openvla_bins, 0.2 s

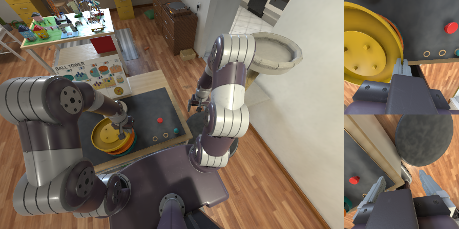R 158 -31 777, 0 51 86, 100 6 -3, 94. L -242 91 691, 0 51 86, 100 -7 4, 5. Base. Camera 1576, 0 -51 -86

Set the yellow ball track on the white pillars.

128 128 128 128 128 128 255 128 129 132 130 127 128 0 128 128 128
